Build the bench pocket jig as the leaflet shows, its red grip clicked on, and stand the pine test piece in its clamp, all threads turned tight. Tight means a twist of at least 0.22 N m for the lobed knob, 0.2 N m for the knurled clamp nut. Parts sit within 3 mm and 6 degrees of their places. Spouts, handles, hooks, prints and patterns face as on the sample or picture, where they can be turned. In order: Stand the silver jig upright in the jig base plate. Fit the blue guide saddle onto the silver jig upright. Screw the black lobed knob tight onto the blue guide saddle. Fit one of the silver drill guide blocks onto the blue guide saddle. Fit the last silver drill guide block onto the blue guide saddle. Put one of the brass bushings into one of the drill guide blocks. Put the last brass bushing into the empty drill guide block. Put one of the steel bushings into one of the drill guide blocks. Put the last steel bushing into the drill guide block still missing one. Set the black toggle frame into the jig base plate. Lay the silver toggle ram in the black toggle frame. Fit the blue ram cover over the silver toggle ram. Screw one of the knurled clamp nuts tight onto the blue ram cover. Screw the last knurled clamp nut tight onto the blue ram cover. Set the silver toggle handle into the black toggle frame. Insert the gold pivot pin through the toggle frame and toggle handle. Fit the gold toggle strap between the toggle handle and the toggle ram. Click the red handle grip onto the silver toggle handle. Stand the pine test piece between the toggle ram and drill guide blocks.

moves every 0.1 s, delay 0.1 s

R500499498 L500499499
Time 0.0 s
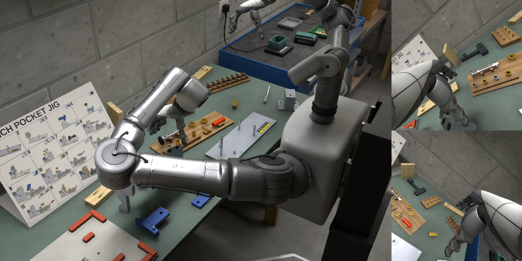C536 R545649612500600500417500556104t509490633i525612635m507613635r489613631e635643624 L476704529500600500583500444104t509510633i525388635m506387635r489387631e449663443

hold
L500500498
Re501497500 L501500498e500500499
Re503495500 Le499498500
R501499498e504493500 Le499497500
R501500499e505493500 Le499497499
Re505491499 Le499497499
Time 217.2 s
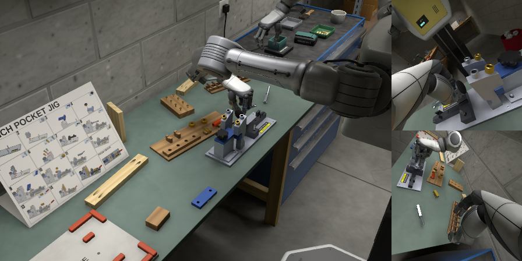C536 R577685668500600500407500464052t513517634i525585636m507585635r489544571e676611643 L541713566518598489418521553000t518456633i519447635m507452567r489454560e515628514

L503521494t504478490
Lt504478490
L501501498t504478490
Lt504478490
Lt504478491i504522490
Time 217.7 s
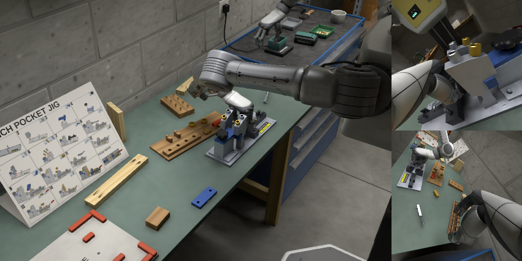C536 R578685668500600500407500464052t513517634i525585636m507585635r489544571e676611643 L543724564519598489417522552000t518456633i519447635m507452567r489454560e516636513

Lt504478491
Lt504478490i504523489
L500500499500499500500t505474489i505523488
L499502500500498500500t505474489
L500504499500498500500t504474489
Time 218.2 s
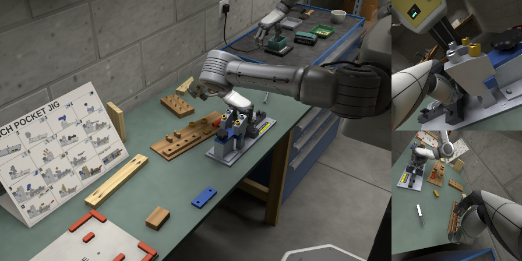C536 R578685668500600500407500464052t513517634i525585636m507585635r489544571e676611643 L543724563519598489417522552000t517457633i518448635m507452567r489454560e516637513

L500505499t504475490
L500506498t504476489i505524488
L501507498t504476489
L501507498t504476489
L500506498t504476489
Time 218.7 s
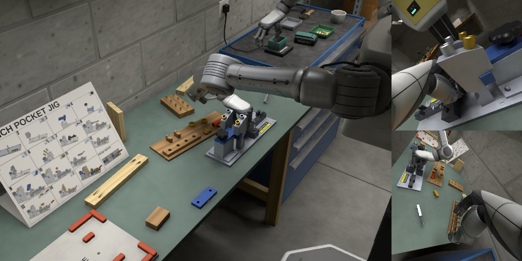C536 R578685668500600500407500464052t513517634i525585636m507585635r489544571e676611643 L542727564519598489416522550000t518456633i518446635m507452567r489454560e517640513

L500503498t502477490
Lt502477490
Lt502477490
Lt502477490
Lt502477490
Lt502477490
Lt502477490
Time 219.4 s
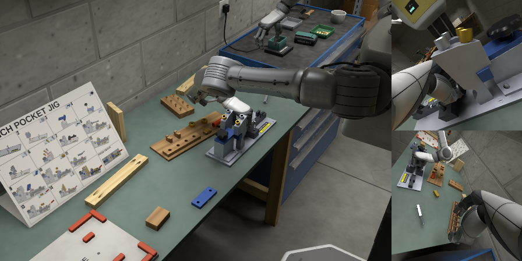C536 R578685668500600500407500464052t513517634i525585636m507585635r489544571e676611643 L542729564519598489416522550000t518456633i518446635m507452567r489454560e518641514

L501500498t502477490
Lt502477490
Lt502477490
L500499498t502477490
Lt502477490
Lt501487495i502514494
Lt500499500i500501500
Lt500501500i500499500
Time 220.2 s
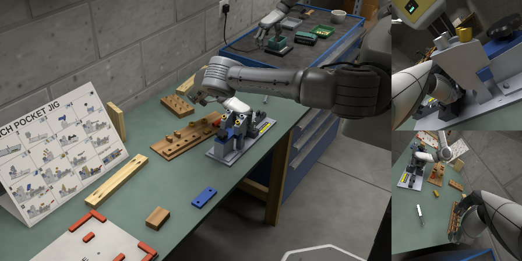C536 R578685668500600500407500464052t513517634i525585636m507585635r489544571e676611643 L542729564519598489416522550000t518456634i518446635m507452567r489454560e518641514

hold
Lt500500499i500500499
Lt499504500i499495500m500500502r500502504
Lt499508500i499491500m500501507r500501506
Lt499509500i499490500m500501505r500501507
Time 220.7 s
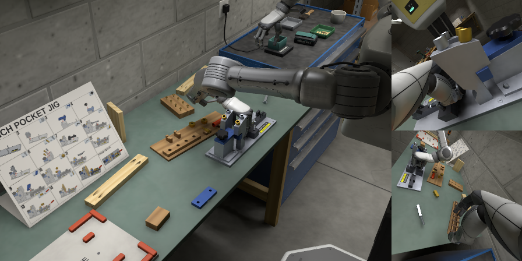C536 R578685668500600500407500464052t513517634i525585636m507585635r489544571e676611643 L542729564519598489416522550000t517459634i518443635m507452568r489454561e518641514

Lt499507500m500501507r500501506
Lt499506501i499496500m500500506r500501505
Lt499505501m500500506r500501503
Lm500500502
L500496499t499505501m500500502
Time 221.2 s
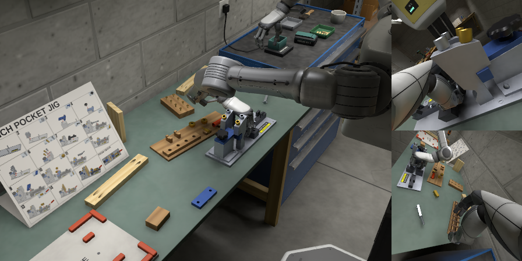C536 R578685668500600500407500464052t513517634i525585636m507585635r489544571e676611643 L542729564519598489416522550007t516466633i517433635m507453578r489456570e518641514

L499488499
L498476499t500501501e496484502
L499464499t501497500e493473499
L500460499t501496500e493472499
L501466498
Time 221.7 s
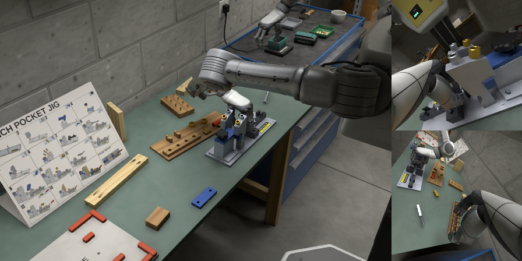C536 R578685668500600500407500464052t513517634i525585636m507585635r489544571e676611643 L542720564519598489416521550011t515470635i516432635m507453580r489457571e515633513

L501478498
L500490498
hold
hold
hold
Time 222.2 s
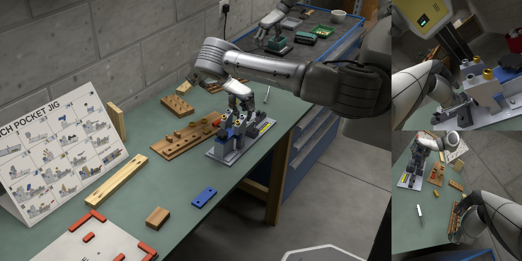C536 R578685668500600500407500464052t513517634i525585636m507585635r489544571e676612643 L542711564519598489416522550008t516467634i516432635m507453580r489457571e513626511

Lt500501500i500498501
Lt498509502i500488503m499499510
Lt496524502i502474503m498493531
Lt494535500i505465500m497465549
Lt495533497i506469497m500445541
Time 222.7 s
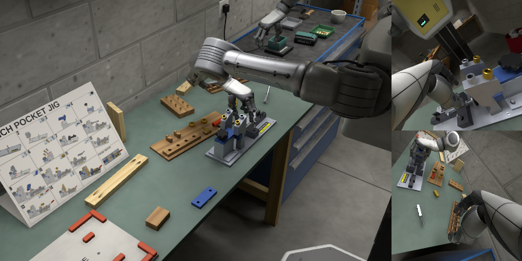C536 R578685668500600500407500464052t513517634i525585636m507585635r489544571e676612643 L542711564519598489416522550036t513483637i517412639m506450604r489457571e513626511

Li507482496m502446520
Lm503467504
hold
hold
L496490501499497501500t500499501i500502501m500501500
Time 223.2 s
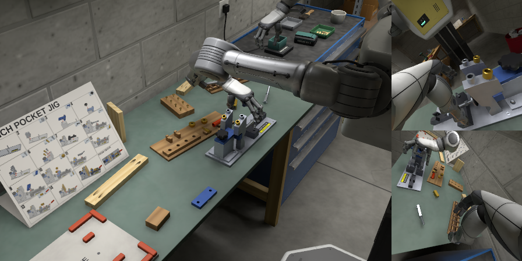C536 R578685668500600500407500464052t513517634i525585636m507585635r489544571e676612643 L542711564519598489416522550104t509510633i525387635m507388636r489457571e513626511

L491479502499493502500
L483464502499487503500
L476454498499481504500
L470459480498476505500
L467472460498474505500e471468443
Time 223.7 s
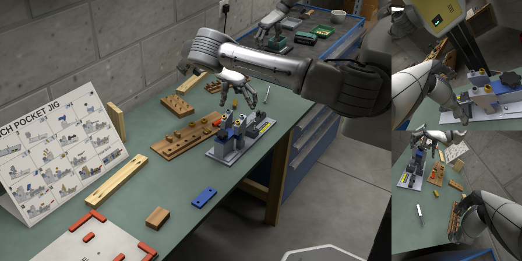C536 R578685668500600500407500464052t513517634i525585636m507585635r489544571e676612643 L533695565516598491406518529103t509508633i525389635m507389636r489457571e508617505

L467486446499475505500e472473431
L469496440499477504500e478480430
L472503438499478504500
L473507438499478504500
L475512437499478504500
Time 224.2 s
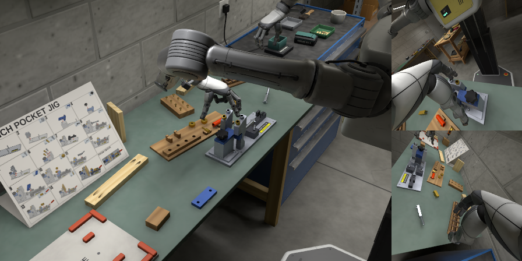C536 R578685668500600500407500464052t513517634i525585636m507585635r489544571e676611643 L517692536510599494401509486103t509508633i525389635m507389636r489457571e495602470

L478518437500477503500
L482525439500477503500
L486533441500477504500
L491541446501478504500e509514449
L495545451501478503500
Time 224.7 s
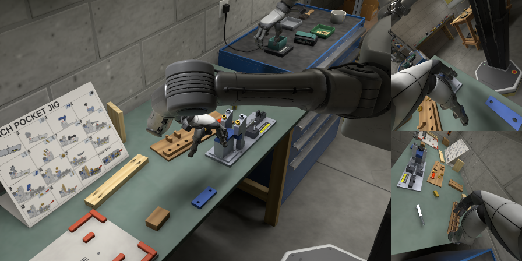C536 R578685668500600500407500464052t513517634i525585636m507585635r489544571e676611643 L506705505504600497416502447103t509508633i525389635m507389636r489457571e496603433

L498546457501480503500
L499543461501482503500
L500533471501486503500
L501521481501491502500
L501510491501496501500
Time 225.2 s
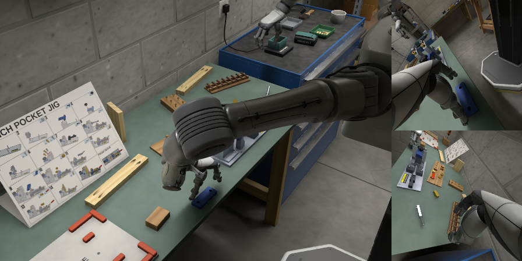C536 R578685668500600500407500464052t513517634i525585636m507585635r489544571e676612643 L505726486500600500437500423103t509508633i525389635m507389636r489457571e502614412

hold
hold
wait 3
L501499500
hold
hold
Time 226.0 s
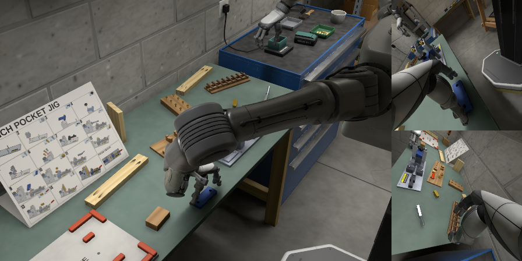C536 R578685668500600500407500464052t513517634i525585636m507585635r489544571e676612643 L505728485500600500438500421103t509508633i525389635m507389636r489457571e503615410

hold
L500505501500500501500
L500510501500500502500
L500513500
L500512500
L501507500
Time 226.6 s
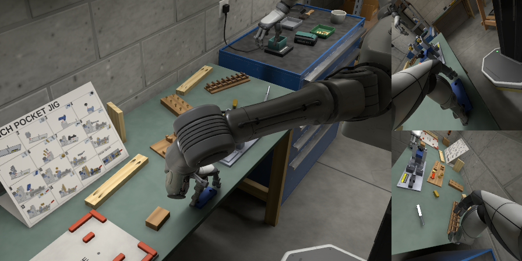C536 R578685668500600500407500464052t513517634i525585636m507585635r489544571e676612643 L505731485498600500438499421103t509508633i525389635m507389636r489457571e502618411

hold
hold
hold
Lt500499501i500501500m500503500
Lt500497501i500503500m500505500
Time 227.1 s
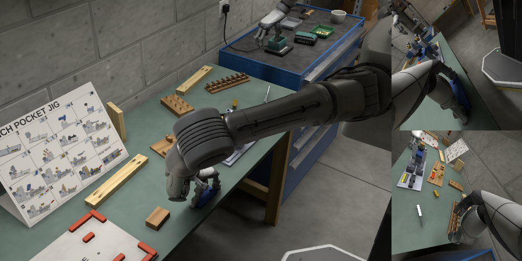C536 R578685668500600500407500464052t513517634i525585636m507585635r489544571e676612643 L505733485498600500438499421103t509508633i525390636m507390635r489457571e502620411

Li500503500
Li500504500m500505500
Li500504500m500505500
Li501504499m500505500
Lt499505498i501503499m500505500
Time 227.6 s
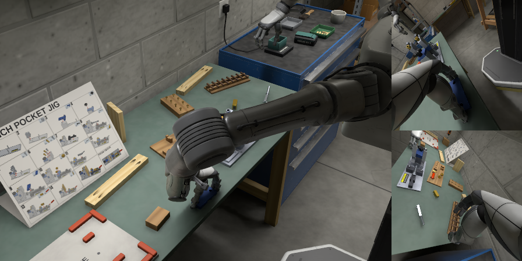C536 R578685668500600500407500464052t513517634i525585636m507585635r489544571e676612643 L505733485498600500438499421092t509505634i525396636m507396635r489457571e502620411

Lt499505499i500504500m500505500
Li500507500m500505500
Li500507500m500505500
Li500506500m500505500
Li500501500m500505500
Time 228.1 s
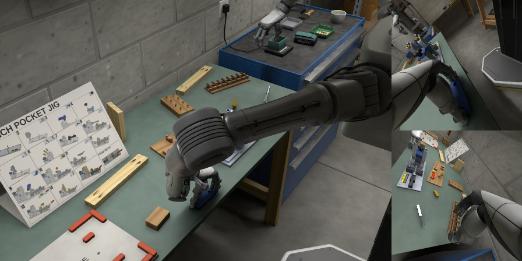C536 R578685668500600500407500464052t513517634i525585636m507585635r489544571e676612643 L505733485498600500438499421091t509511633i526404635m507403635r489457571e502619411

Lm500505500
Lt500495501i500502500m500501500
Lt500487503i499506500m500503500r500500499
Lt501479504i499510500m500507499r500500497
Lt500475504i499512500m500510499
Lt500477503m500511499r500500497
L501496499t500477503r500500497
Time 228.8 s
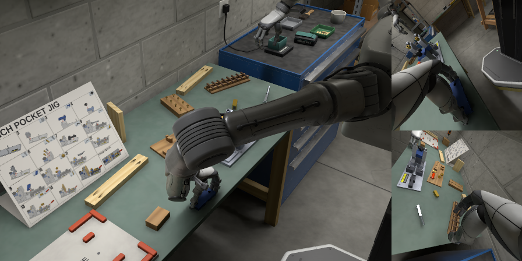C536 R578685668500600500407500464052t513517634i525585636m507585635r489544571e676612643 L505733485498600500438499421087t509508634i526405635m507405635r489457568e502619411

L501490499t500477503i499512500r500500497
L500484499t500477503r500500497
L501482500t500477503r500499497
L501485500t500477503r500499497
Lt500477503
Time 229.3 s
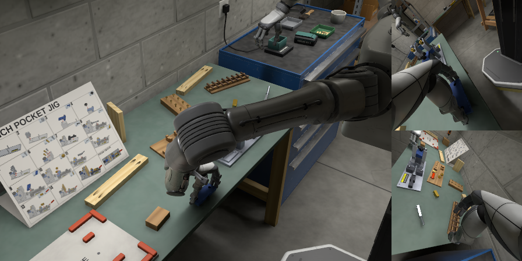C536 R578685668500600500407500464052t513517634i525585636m507585635r489544571e676612643 L505727485498600500438499421087t509508634i526405635m507405635r489456563e502615410

Lt500477503r500499498
Lt500477503
Lt500477503r500499499
L502494502500498500500t499477503r500498499
L505487507500495500500t499477503
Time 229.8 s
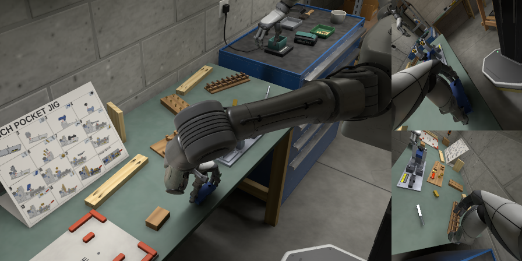C536 R577685668500600500407500464052t513517634i525585636m507585635r489544571e676612643 L505726485498600500438499421087t509508634i526405635m507405635r489455561e503614410

L508475515500491500500t499477503
L512463523500487500500t499478503
L514455528501484500500t499478503
L515453530501482500500t499478503
L517454533501482499500t499478503
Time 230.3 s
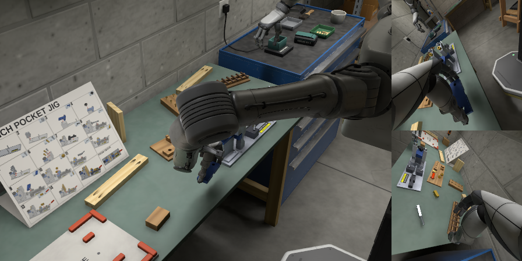C536 R578685668500600500407500464052t513517634i525585636m507585635r489544571e676612643 L510710496498600500457499410087t509508633i526405635m507405635r489453560e504604410

L518457536500482499500t499478503
L519464537500482499500t499478503
L518472536500483499500t499478503
L518477535501485499500t499478503e498474540
L519480538501484500500t499478503e498482543
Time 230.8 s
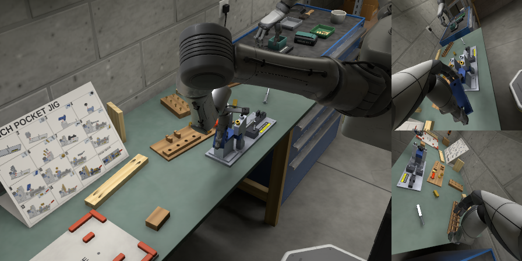C536 R578685668500600500407500464052t513517634i525585636m507585635r489544571e676612643 L518692513500600500485500401087t509508633i526405635m507405635r489453560e503583426

L522484542500482500500t499478503e497485552
L525488548500482500500t499478503
L526491552501482500500t499478503
L526494552501482500500t499478503e508492575
L526496552501482500500t499478503
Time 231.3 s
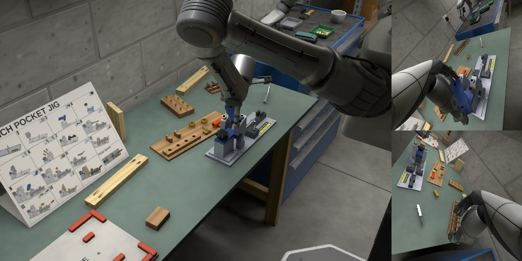C536 R578685668500600500407500464052t513517634i525585636m507585635r489544571e676612643 L530685540501600499520499402087t509508633i526405635m507405635r489453560e503574455

L526499551501481501500t499478503
L526503549501481500500t499478503e525501573
L523509545501481500500t499478503
L520516540501480500500t499478503
L515528530501480500500t499478503
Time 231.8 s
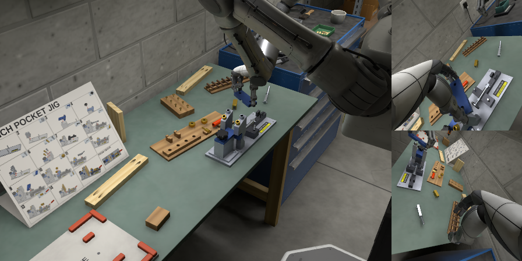C536 R578685668500600500407500464052t513517634i525585636m507585635r489544571e676611643 L542687565501600499553499415087t509508633i526405635m507405635r489453560e514571493

L511539519501481499500t498478503e504549540
L506548509501482499500t498478503e495563529
L502551503501483499500t498478503e489570518
L501544500501487500500t498478503e492558512
L501531498500493500500t498478503e496544506
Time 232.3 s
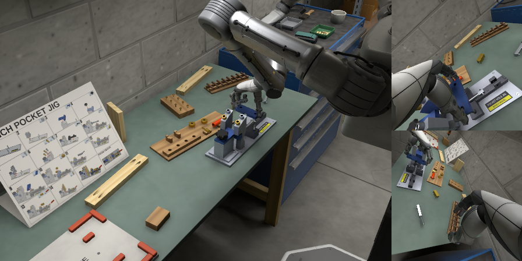C536 R578685668500600500407500464052t513517634i525585636m507585635r489544571e676611643 L546707573501600500576499435087t509508633i526406635m507405635r489453560e516595512

L502516499500497500500t498478503e495526500
Lt498478503e497511499
Lt498478503i500512500
Lt498478503
Lt498478503
Lt498478503i499512500m499511499
